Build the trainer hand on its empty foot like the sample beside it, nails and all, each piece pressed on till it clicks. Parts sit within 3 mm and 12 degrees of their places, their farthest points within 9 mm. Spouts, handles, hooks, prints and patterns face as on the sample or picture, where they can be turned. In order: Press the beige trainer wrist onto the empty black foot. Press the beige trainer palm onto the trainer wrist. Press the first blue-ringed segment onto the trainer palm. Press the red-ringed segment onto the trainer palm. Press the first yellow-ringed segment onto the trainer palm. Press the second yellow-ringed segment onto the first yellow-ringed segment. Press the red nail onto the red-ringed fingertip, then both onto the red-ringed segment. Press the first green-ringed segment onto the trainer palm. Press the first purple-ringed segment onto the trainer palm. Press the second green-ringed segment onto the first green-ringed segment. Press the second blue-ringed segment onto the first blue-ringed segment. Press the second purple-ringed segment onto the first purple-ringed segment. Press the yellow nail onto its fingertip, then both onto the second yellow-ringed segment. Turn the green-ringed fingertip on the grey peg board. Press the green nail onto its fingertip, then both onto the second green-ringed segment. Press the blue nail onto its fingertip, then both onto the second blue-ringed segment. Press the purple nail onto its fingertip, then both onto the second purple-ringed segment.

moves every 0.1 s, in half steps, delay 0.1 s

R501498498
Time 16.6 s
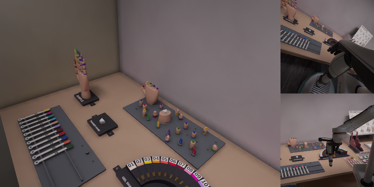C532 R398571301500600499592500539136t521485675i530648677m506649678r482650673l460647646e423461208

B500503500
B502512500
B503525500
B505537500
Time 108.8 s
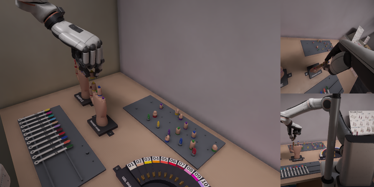C532 R456577407506600498598494484002t522550676i523582677m510564589r486561579l469560572e411473313

R501512498502506501500
R501514498500506500500
R501512498
R501510498
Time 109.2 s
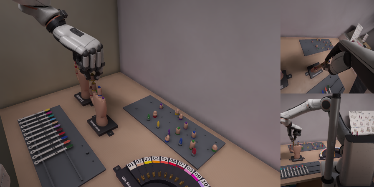C532 R457580407505600498598494479002t522550676i523582677m510564589r486561579l469560572e411474315

R499508497
R499508497
R499506497
R501506498
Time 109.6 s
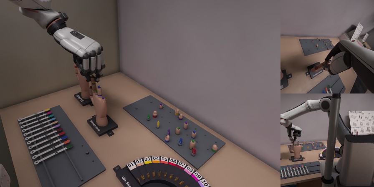C532 R457582407505600498598494479002t522550676i523582677m510564589r486561579l469560572e411475316

hold
hold
hold
R499502497t503519494i503484494m499500501r500500501l501499501
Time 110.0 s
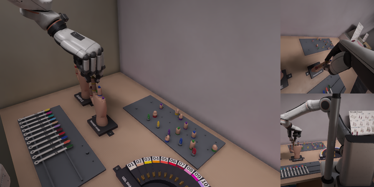C532 R457583407505600498598495479002t522550676i523582677m510564589r486561579l469560572e412475317

R499506497t504532488i505471488m499500502l501499502
R501510498t506543480i508460480m500500501l501499501
R501516498
R502522496i508459480m500500499r499501499l500500499
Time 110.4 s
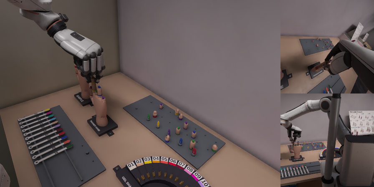C532 R457583407505600499598494479000t521551676i523582677m509564590r486560581l469559573e412475317

R502528496500500500500
R502530496t506542481i508459479l500501499
R502534496
hold
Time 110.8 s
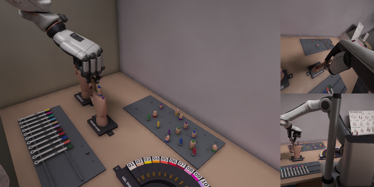C532 R456584407506600500598494479000t520552675i523583677m509564589r485561580l468560572e411475317

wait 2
R504524495
R504514495
R503506495
R502498496
R504496497
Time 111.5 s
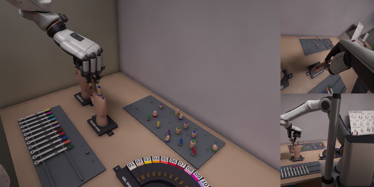C532 R456584407506600499598494479000t521552675i523582677m509564589r485561580l468560572e411475317

R504494497
R502492496
hold
hold
hold
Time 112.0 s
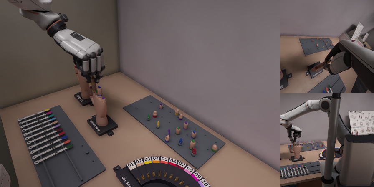C532 R456583406505600498598495479000t521551676i523582677m509564589r485561580l468560572e411475317

hold
Rt502522492i503478492
Rt500501500i500499500
Rt500499500i500501500
R501494498t500499500i500501500
Rt500499499i500502499
Rt500499499i500503499
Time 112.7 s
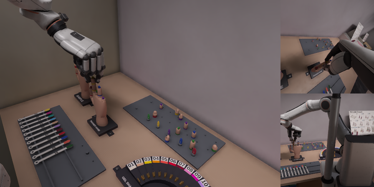C532 R457583407505600499598494479005t521548676i523584678m509563589r485561580l468560572e411475316

Rt500495500i499506500m500499506r500497504l501498504
Rt501494500r500498504
Rt501496501i499503501m500497507r501497509l501497508
Rm500499508r500500506l501499504
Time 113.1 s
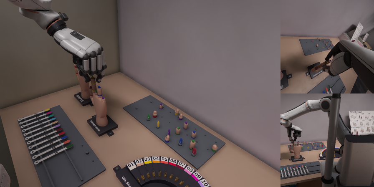C532 R457583407505600499598494479011t521544676i522590678m509562594r485559583l469558575e411475316

Rr500499504
Rt500501500m500501506r500500503l501500502
Rr500500503
R501490498t500503499i500497499m499501504r500499504l501499505
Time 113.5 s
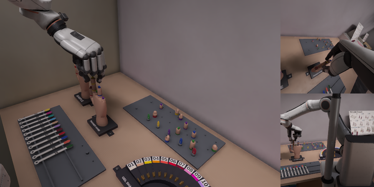C532 R457583407505600499598494479012t522542677i522591678m509561602r486558589l469557580e411475316

R501472498t501513497i502487497m499501500r500500501l501500501
R500454496t500504500i500496500m500501502r500499502l500499503
R501446494502500501500m500500501
R505444480502496505500t499496502
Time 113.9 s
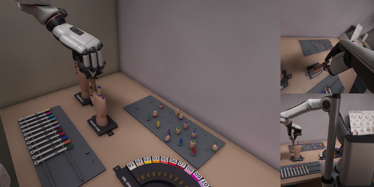C532 R457577406505600499598494479000t522551675i523582676m509562604r486557592l470556583e411473314

R511446457501494507500t501511497i502488497m500500498r500500498l501501498
R522448435503488512500t500501500i500499500m499500500r500501500l501500500
R533452416505482518500t500509498i501492498m500500499r500500499l501500499
R543458403505474522500t501516494i502486494m500500496r500501496l500501497
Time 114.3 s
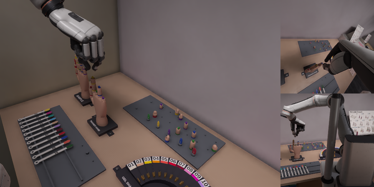C532 R459566399500600501599501484000t522554675i524578676m509562604r486557592l470556584e412467301

R552466403504468524500t499496501i499504501m500500501r500500501l500500501
R559474406503466521500m500500502
R567480410505464513500l500500502
R573486415504462502500l500500501
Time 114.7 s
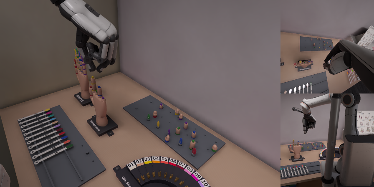C532 R469559378481598502598518508000t521552675i523580677m509562605r486557593l470555584e411461277

R577494421505464489500
R581502430508470482500
R584508438510476478500
R592518446511478476500
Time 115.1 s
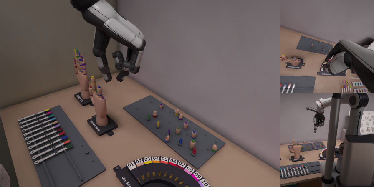C532 R486557362484599503593514535003t521549676i522583678m509562605r486557594l469555585e405461266

R595526458512482479500
R596534470510488483500
R593540480508492484500
R587544488506494487500
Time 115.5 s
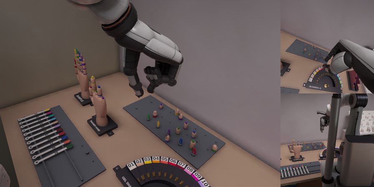C532 R508563353497599510588498548003t521549676i522583678m509562606r486557594l469555585e407461268

R580546495507496490500
R574548502506496492500
R566550505
R562554509503498495500
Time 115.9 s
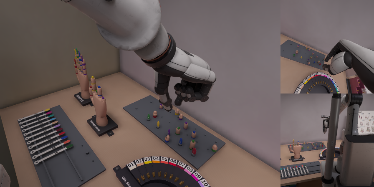C532 R526572352503599515585490552003t521548676i522583678m509562606r486557594l469555585e420462276

R555556515503498495500
R550558517
R544560519502498496500
R538562518
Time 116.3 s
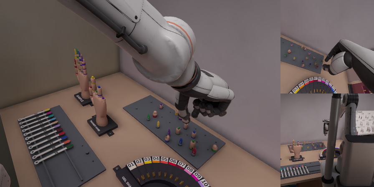C532 R540585354505599515584488553003t521549676i522583678m509562606r486557594l469555585e436467283

R532560517504500497500
R526560519504500497500
R523564517
R517570515
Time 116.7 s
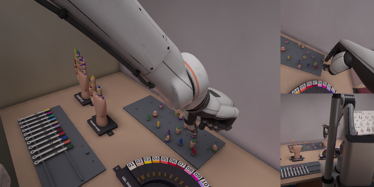C532 R548599356506598516584486553003t521549676i522583678m509562606r486557594l469555585e448473289

R512566512504498497500
R507562510
R503540508
hold
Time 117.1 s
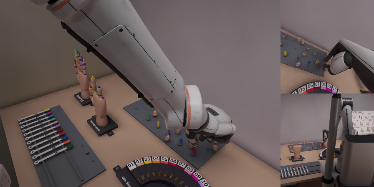C532 R551614358507598517583485553003t521549676i522583678m509562606r486557594l469555585e458481294

R498498504
hold
hold
hold
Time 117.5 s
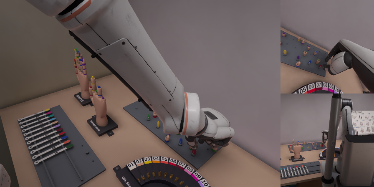C532 R551616358507598518583485553003t521548676i522583678m509562606r486557594l469555585e459482294

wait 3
R497498501
hold
hold
R496502500
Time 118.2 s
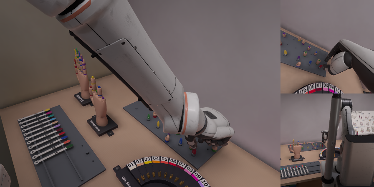C532 R551616359507598518583484553003t521548676i522583678m509562606r486557594l469555585e459482295

R495508502
R494514504
R495516502498500499500
R496518500
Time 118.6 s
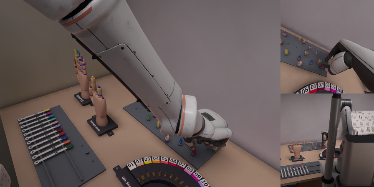C532 R550618360507598517583485553003t521548676i522583678m509562606r486557594l469555585e460483295

R498520499
R501518498
R501514498
R498510499
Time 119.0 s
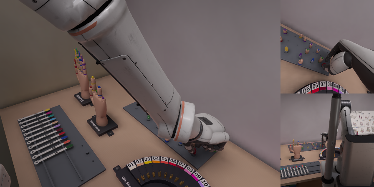C532 R550623360507598517583485553003t521548676i522583678m509562606r486557594l469555585e462485297

R498508499t500502500i500499500
Rt500505500i500497501
R499502497
Rt500504500i500496500
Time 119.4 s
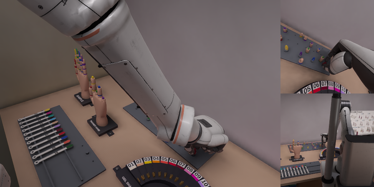C532 R550625360507598517583485553000t521551676i522582678m509562605r486557594l469555585e463486297

Rt500504500i501494500
Rt500504500i501494500
Rt500504500i501495500
Rt500500499i500497499
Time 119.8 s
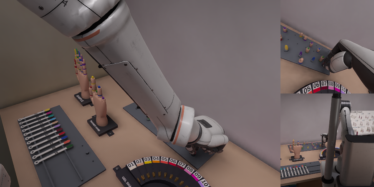C532 R550625360507598517583485553000t521556677i523576679m509562605r486557594l469555585e463486297

Rt501505498i501493497m500500499r500500499l501500498
Rt501511496i502488495m500499495r500500496l501501496
Rt502516495i503485495
Rm500500495r500500496l501501496
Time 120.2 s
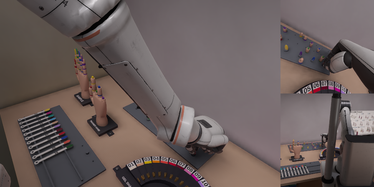C532 R550625360507598517583485553000t521556676i524574678m509562602r486557591l470556582e463486297

R500496500t501514495i502486495m500500495r500500496l501501496
R502494501r500500496
R500488500m500500496r500501496l500501497
R498482499m500500496r500501496l500501497
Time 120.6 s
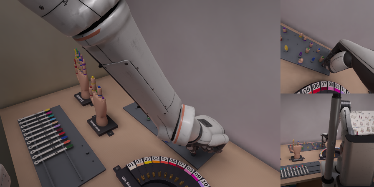C532 R550624360507598517583485553000t521557676i523574678m509561597r486557587l470557578e463486297

R495474497
R485468499502498501500m500500496r499501496l500501497
R465468508502496501500
R446468521500492500500m500501497r499501497l500501497
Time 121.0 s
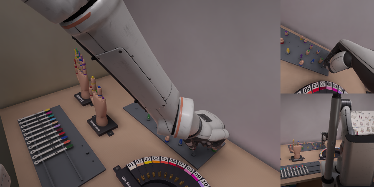C532 R548619360507598517583484554000t521557676i523574678m509562592r486558582l470559574e460483296

R427468539500486500500
R416466556500478500500t502514496m500502498r500502499
R419472568499470502500
R428478579499464502500
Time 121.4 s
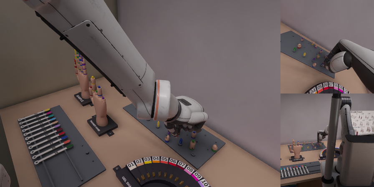C532 R532611370506598518575484564000t521557676i523574678m509563589r486560580l469559572e451477296

R441482589501460503500
R452486597501458503500
R470496603501464503500
R483502607501470503500
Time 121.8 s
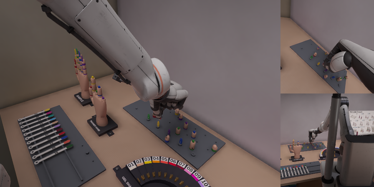C532 R520608391500598518553485583000t521557676i523574678m509564589r486560580l469559572e448478301

R495512595504480502500
R505520575504488502500
R506528549
R506528525503498499500
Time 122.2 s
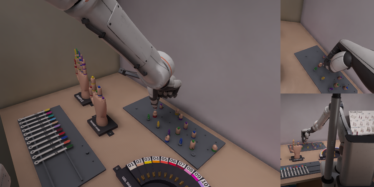C532 R519612410496598517542486590000t521557676i523574678m509564589r486560580l469559572e454487311

R503520508
hold
R501498498503500499500
hold
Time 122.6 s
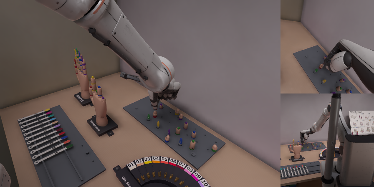C532 R520616412496598518541485590000t521557676i523574678m509564589r486560580l469559572e456491314

hold
hold
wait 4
R500498496
hold
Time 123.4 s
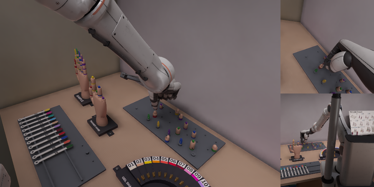C532 R520616412496598518541485590000t521557676i523574678m509564589r486560580l469559572e456491314

hold
hold
R498502499
R497510501500502500500
R497516501500504500500
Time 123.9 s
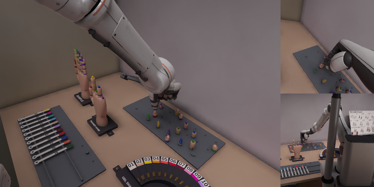C532 R520617412496598518541485590000t521557676i523574678m509564589r486560580l469559572e456491314

R498516499
R498512499
R498510499
R499506497
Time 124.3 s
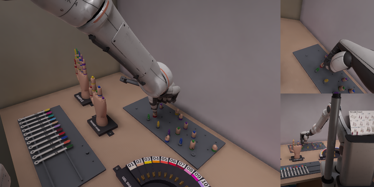C532 R520620412497598518543485589000t521557676i523574678m509564589r486560580l469559572e457493316

R499502497
R499504497
R499506497
hold
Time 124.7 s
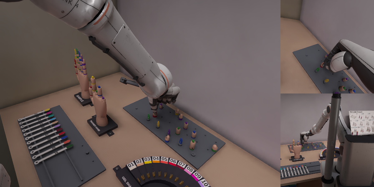C532 R520621412497598519543485589000t521557676i523574678m509564589r486560580l469559572e457493316

hold
hold
R497500496500488500500
R497496496498480499500
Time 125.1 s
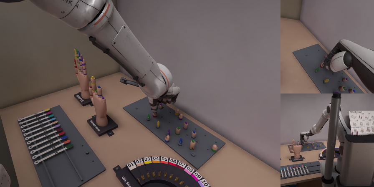C532 R520621412497598519542485590000t521557676i523574678m509564589r486560580l469559572e457493316

R502496496500486500500t503514495i502487495r500501499
R503496499
R501496498500510500500
R499498497500522500500
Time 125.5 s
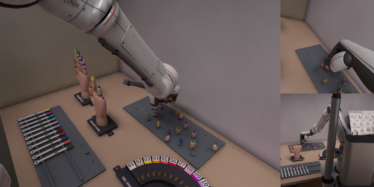C532 R520621412495598518535485593000t522557676i523575678m509564589r486561579l469559572e459495316

R495498496500528500500
R495498496500526500500
R496498498500516500500
R497498501501504498500
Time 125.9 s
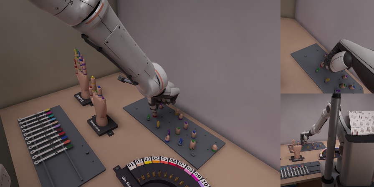C532 R520621412498598518551485584000t522557676i523575678m509564589r486561579l469559572e455492316

R499500502501488498500
R501504498498478499500
hold
R500500496500496500500
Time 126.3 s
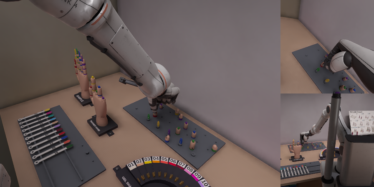C532 R520622412497598518544485589000t522557676i523575678m509564589r486561579l469559572e457493317

hold
hold
R499504497
R499508497
